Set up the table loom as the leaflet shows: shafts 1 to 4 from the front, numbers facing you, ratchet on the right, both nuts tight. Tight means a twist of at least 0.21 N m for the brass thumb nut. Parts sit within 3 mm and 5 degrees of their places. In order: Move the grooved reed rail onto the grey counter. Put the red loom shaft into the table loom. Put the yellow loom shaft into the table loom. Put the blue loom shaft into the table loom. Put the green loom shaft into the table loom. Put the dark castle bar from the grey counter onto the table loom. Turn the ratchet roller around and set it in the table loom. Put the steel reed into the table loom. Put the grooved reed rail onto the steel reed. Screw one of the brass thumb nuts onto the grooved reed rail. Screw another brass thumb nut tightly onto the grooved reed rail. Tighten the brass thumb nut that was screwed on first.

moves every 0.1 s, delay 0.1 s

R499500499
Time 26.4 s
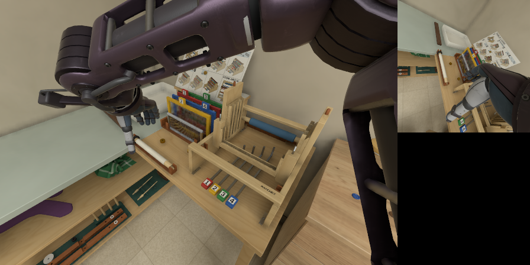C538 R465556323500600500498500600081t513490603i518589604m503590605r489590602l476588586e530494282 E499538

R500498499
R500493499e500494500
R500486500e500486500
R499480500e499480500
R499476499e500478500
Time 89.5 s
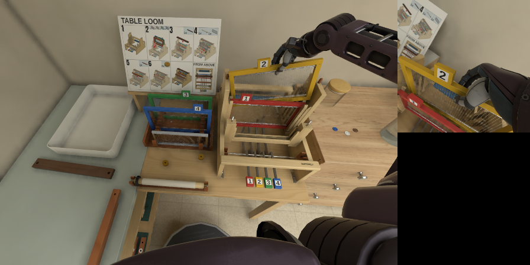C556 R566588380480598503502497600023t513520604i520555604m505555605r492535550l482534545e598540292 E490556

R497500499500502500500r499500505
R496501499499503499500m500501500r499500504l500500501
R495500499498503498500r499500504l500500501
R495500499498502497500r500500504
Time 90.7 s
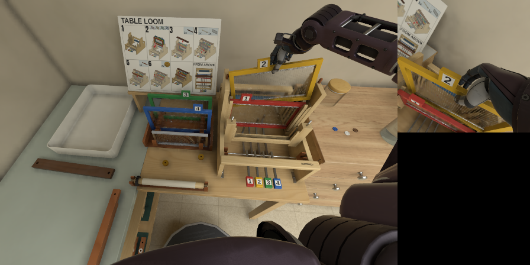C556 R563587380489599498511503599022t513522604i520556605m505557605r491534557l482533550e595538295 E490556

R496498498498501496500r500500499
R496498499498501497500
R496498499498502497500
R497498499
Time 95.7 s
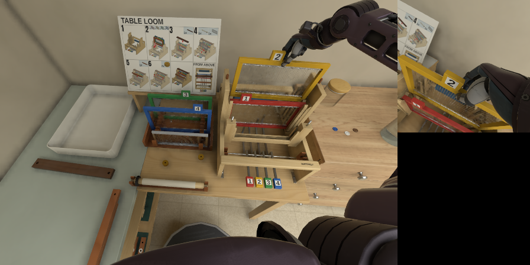C556 R569580378471596503508500600007t512527604i520547605m504547605r492535547l482535543e600540289 E490556

R497509498500500499500
R496520498500500498500m500493496r499501499e499501502
R496527499500500498500
R496527500500500498500
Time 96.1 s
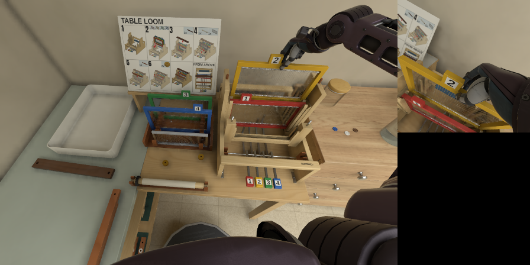C556 R568584378472596502508500600007t512527604i520547605m504547605r492535547l482535543e600540289 E490556

R496532499
R497535499
R499537498
R500537499
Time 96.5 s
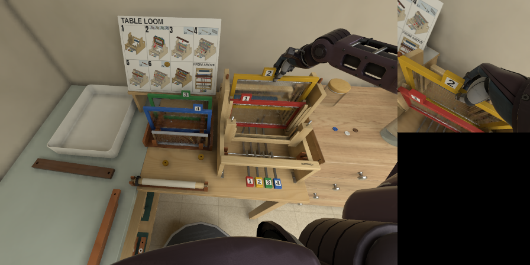C556 R567597378474596502508500600007t512527604i520547605m504547605r491536547l482535543e599543291 E490556

R500537499
R499536499
R499530498
R499522498
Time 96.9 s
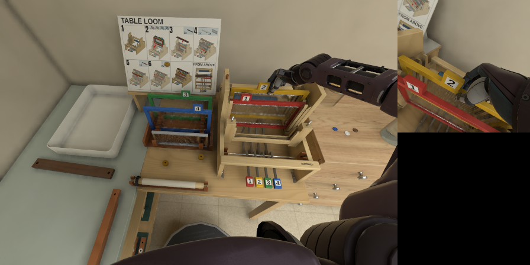C556 R567613378474597502508500600007t512527604i520547605m504547605r491536547l482535543e597549293 E490556

R499514499
R499509499e497500503
R499504499e498498502
R499500499500500499500
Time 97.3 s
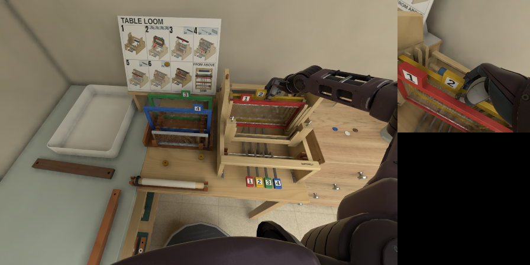C556 R567620378474596502508500600007t512527604i520547605m504547605r491536547l482535543e596551294 E490556

R499500498
hold
hold
R499500499t500507498i499497499m500496499
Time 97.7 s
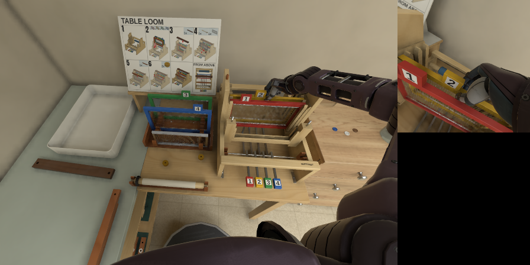C556 R568621378474597502508500600007t512527604i520547605m504547605r491536547l482535543e596551295 E490556

R499500500t500499500i500499500m500499500
R499499500t500498500i500502500m500502500
R499497500t500496500i500504500m500504500
R499486500t500493500i500510500m500509500r500500501l500500501
R498472499r500498505l501498502
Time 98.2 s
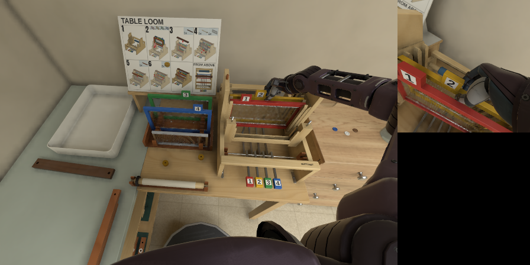C556 R568620378475597502508500600013t512524605i520549605m505550605r491536547l482535543e595551295 E490556

R494457498t500496500i500506500r500499504l500498504
R489448498t500501500m501502500r500498504l500499503
R478447498r500500504l500500502
R467452497t500503500r500500504l500501503
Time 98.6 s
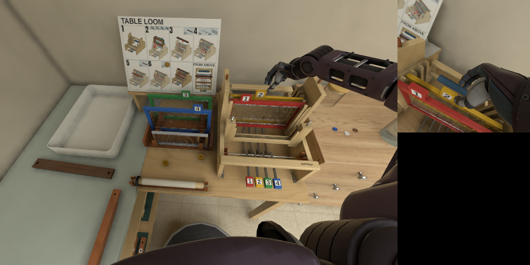C556 R565603378474597503508500600024t512520605i520557605m505557605r491534551l481533546e598546293 E490556

R455462497e491482509
R447474496l501500501e486484514
R442486495r500500501l501500501e481488519
R440494495
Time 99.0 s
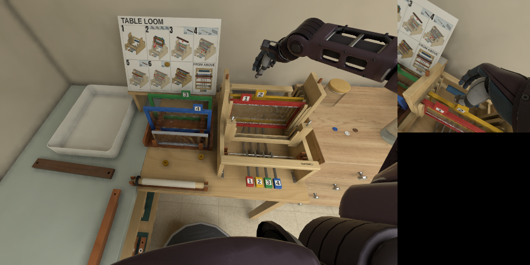C556 R547589377475597502508500600022t512522605i520557605m506557605r491534555l482534549e595539296 E490556

R439498496
R439499495l500499501
R439499495e466493524
R440500495
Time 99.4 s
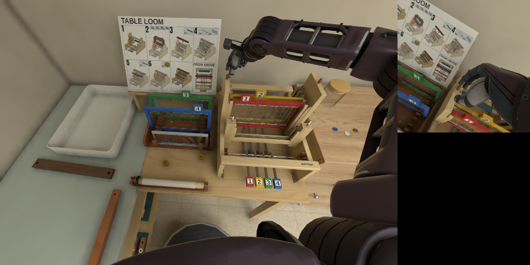C556 R523588375475597502508500600022t512522605i520557605m506557605r491534555l482533550e584537305 E490556

R440499496
R440500496
R440504496e455501519
R442510496e454503516
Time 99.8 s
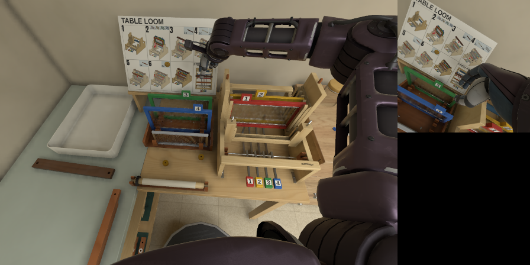C556 R502588374475597502508500600022t512522605i520557605m506557605r491534555l482533550e568535314 E490556

R449522496e458511513
R458536497e461521511
R473548498e472527507
R485555498
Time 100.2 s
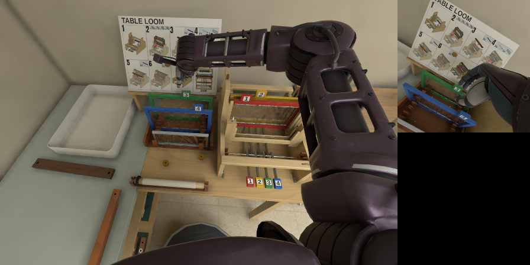C556 R480600373475597502508500600022t512522605i520557605m506557605r491534555l482533550e551539320 E490556

R495558498
R499558498
R500551499e490532498
R499543499e490526497
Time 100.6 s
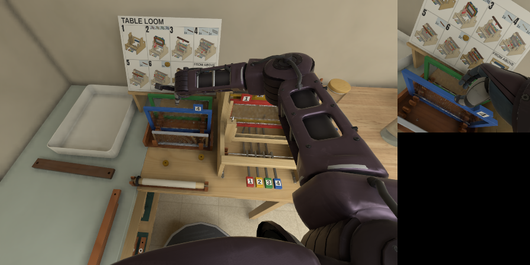C556 R477623372475597502508500600022t512522605i520557605m506557605r491534555l482533550e544554320 E490556

R499532499e492520497
R500523498
R500511499
hold
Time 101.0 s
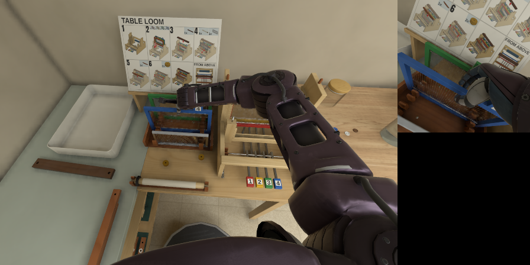C556 R477635372475597502508500600022t512522605i520557605m506557605r491534555l482533550e541563319 E490556

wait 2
Rt500505500i500495500m500495500
hold
R500500499t500505500i500494500m500495500
Rt500505500i500494500m500495500
